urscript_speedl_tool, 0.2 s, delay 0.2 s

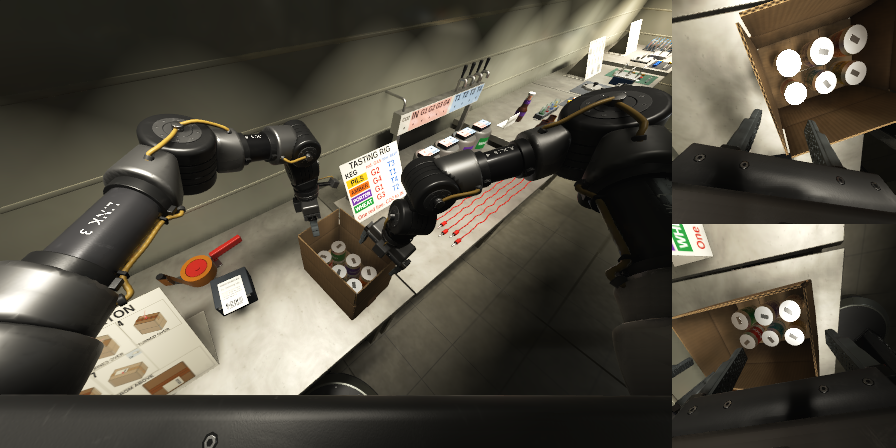R 117 538 337, -16 97 18, 65 24 -72, 110. L -70 558 463, 9 99 -10, 21 -12 -97, 60. Base. Head 0 50. Camera 784, 0 77 64, 100 0 0

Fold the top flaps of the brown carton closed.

speedl(in_tool([0.001, -0.081, 0.029, 0.00, 0.00, 0.00]), a=5) # right
rq_move(0) # right
speedl(in_tool([0.032, 0.058, 0.019, -0.16, 0.09, 0.01]), a=5) # left
rq_move(115) # left
set_base([0.000, 0.000, 0.00])
set_head([0.00, 0.00])
